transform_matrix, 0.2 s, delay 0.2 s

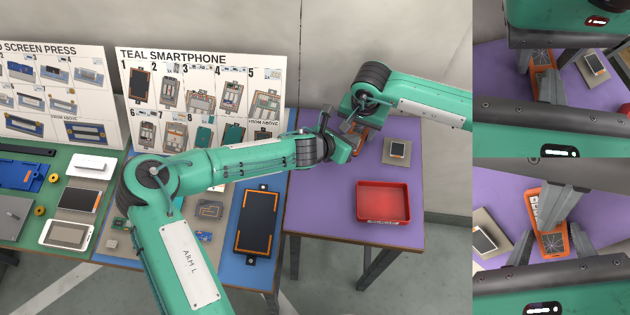R 679 -62 19, 0 -1 -100, 55 83 -1, 57. L 654 -45 30, 38 -73 -56, -80 -57 20, 0. Base. Camera 150 190 937, 48 7 -88, -8 -99 -12
right matrix: -0.835 0.551 -0.001 0.679 0.551 0.835 -0.007 -0.062 -0.003 -0.007 -1.000 0.019; gripper: 0.057
left matrix: 0.469 -0.798 0.378 0.654 -0.373 -0.567 -0.734 -0.045 0.800 0.204 -0.564 0.030; gripper: 0.000
base: 0.000 0.000 0.000

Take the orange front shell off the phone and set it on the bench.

right matrix: -0.835 0.551 -0.001 0.679 0.551 0.835 -0.008 -0.062 -0.003 -0.007 -1.000 0.019; gripper: 0.017
left matrix: 0.469 -0.798 0.379 0.655 -0.372 -0.567 -0.735 -0.045 0.801 0.204 -0.563 0.029; gripper: 0.001
